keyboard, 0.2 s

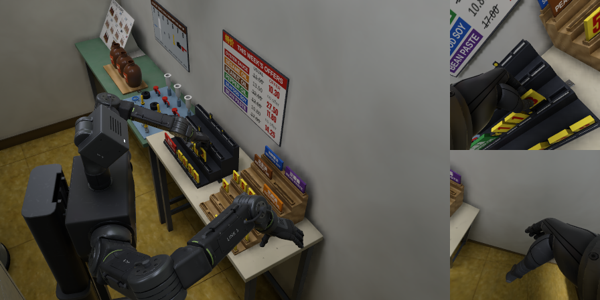R 157 938 663, 0 100 0, 98 0 19, 81, tips 13 -10 103, 18 89 104, 3 90 105, -11 90 102, -24 88 86. L -92 1212 1334, 2 100 1, -85 2 -53, 0, tips 13 -30 105, 13 -47 106, 6 -37 58, -8 -34 52, -18 -33 47. Base. Camera 1344, 0 67 74, 100 0 0

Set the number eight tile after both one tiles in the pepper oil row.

L> f1
